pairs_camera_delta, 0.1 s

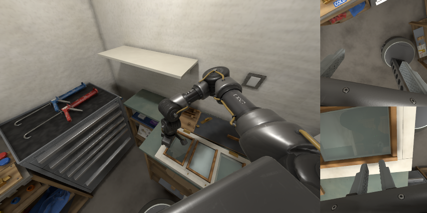R 53 226 644, 1 71 71, -45 64 -62, 22. L -592 211 247, 0 73 68, 93 -24 26, 110. Base. Head -21 43. Camera 681, 0 -73 -68

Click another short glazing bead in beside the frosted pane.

R: position x=+7 y=-8 z=+7 rotation rx=+0.0 ry=-0.3 rz=+0.4 | L: position x=-1 y=+1 z=-1 | base forward=+0 left=+0 turn_left=+0.0
